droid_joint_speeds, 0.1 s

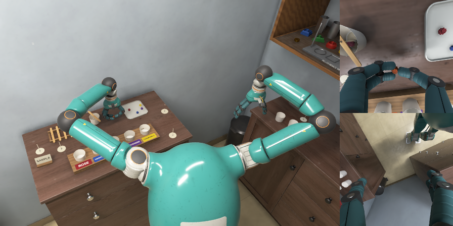R joints 55 132 -3 120 -40 98 126, 283 -336 209, 0 0 -100, 0 100 0, 126, tips 0 -75 146, 12 74 147, -12 74 147. L joints 120 87 -95 101 -72 85 -42, 491 336 46, 1 0 -100, 18 -98 0, 3, tips 0 11 129, 12 -10 130, -12 -9 130. Torso joints 431. Base. Camera -595 227 1099, 71 -13 -69, -15 -99 4

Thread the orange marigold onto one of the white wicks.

[-0.02, 0.00, 0.02, 0.00, 0.00, -0.01, 0.00, 0.00, 0.000, 0.000, 0.000, 0.000, 0.000, 0.000, 0.000, 0.000, 0.000, -0.10, 0.73, 0.11, 0.30, -0.06, 0.15, -2.04, 1.00, 0.000, 0.000, 0.000, 0.000, 0.000, 0.000, 0.000, 0.000, 0.000, 0.001, 0.000, 0.000, 0.00]
